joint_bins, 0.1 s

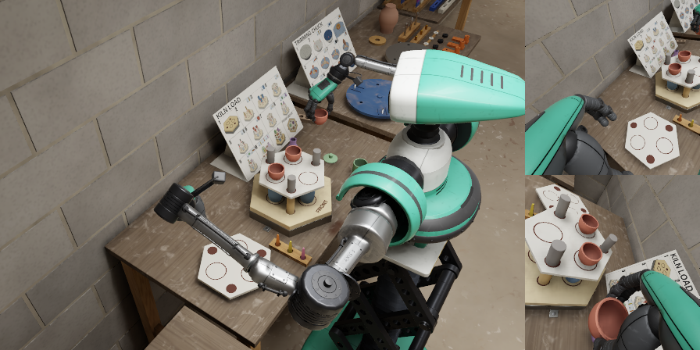R joints 34 70 -29 96 101 -70 -48, 467 -335 259, 0 0 -100, 50 87 0, 50, tips 15 13 124, 24 77 125, 6 78 126, -10 43 56, -22 42 51. L joints 59 99 -41 96 130 -81 -21, 376 417 453, -19 -29 -94, -87 50 2, 72, tips 15 -3 124, 24 -90 125, 6 -90 125, -10 -40 66, -21 -39 60. Torso joints 347. Base. Camera -191 973 1322, 42 -60 -68, -82 -57 -1

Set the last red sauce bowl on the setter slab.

127 128 128 128 129 128 127 93 128 128 128 128 128 128 128 128 128 128 128 128 128 128 128 128 128 128 129 128 128 129 192 128 128 128 128 128 128 128 128 128 128 128 128 128 128 128 128 111 136 128
